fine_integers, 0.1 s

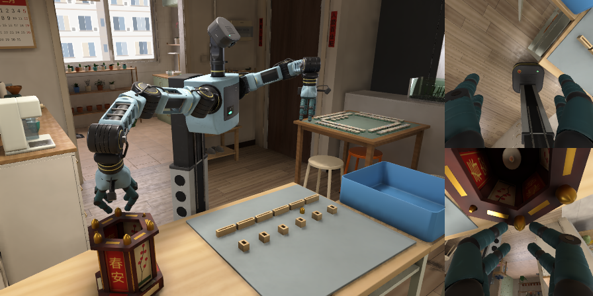R 50 -722 205, -22 30 -93, -81 -59 0, 30, tips 19 -23 131, 19 23 131, -19 22 131, -19 -21 130. L 430 129 291, 0 0 -100, 0 -100 0, 112, tips 19 66 131, 19 -66 131, -19 -66 131, -19 66 131. Base. Camera 606 -1351 620, -35 88 -32, 93 37 -1
4964,-72172,20529,-26065,13305,5054,2991,1864,-2339,13099,1857,2272,13116,-1857,2168,13071,-1857,-2141,13037,42979,12914,29091,-31404,-15,28,11170,1856,6611,13104,1857,-6608,13104,-1857,-6608,13104,-1857,6614,13101,0,0,0

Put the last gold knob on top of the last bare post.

6980,-69983,23138,-26960,11756,5380,3245,1865,-2450,13066,1857,2433,13111,-1857,2410,13085,-1857,-2372,13051,42979,12931,29089,-31414,-14,41,11170,1856,6611,13104,1857,-6608,13104,-1857,-6608,13104,-1857,6614,13101,-1,-2,3
